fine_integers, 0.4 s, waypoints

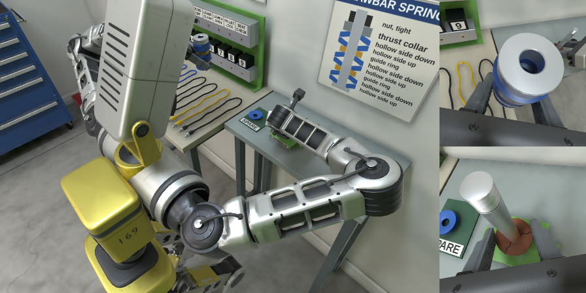R 509 -57 56, 64 31 -70, 43 -90 0, 49. L 379 194 244, 63 -32 -71, -45 -89 0, 49. Base. Camera -76 -443 676, 42 55 -72, 75 -66 -7
50934,-5673,5631,-26851,-5995,-11180,4910,37924,19378,24400,26754,-6397,11008,4901,0,0,0

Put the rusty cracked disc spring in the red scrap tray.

50925,-5664,8924,-26843,-5997,-11196,3910,37835,19382,24641,26726,-6393,11067,3896,-15,-4,4
